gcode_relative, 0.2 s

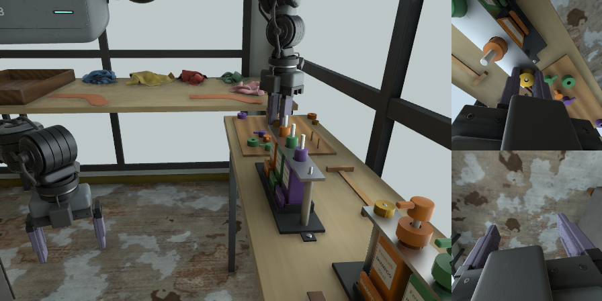R 391 24 751, 0 0 -100, 0 -100 0, 94. L 316 515 930, 0 0 -100, -93 -37 0, 23. Base. Camera 938 128 1163, -85 34 -40, 37 93 1

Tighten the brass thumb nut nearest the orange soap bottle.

T2 G91 G1 X0.0 Y0.0 Z0.0 A0.0 B0.0 C-24.1 S13.4
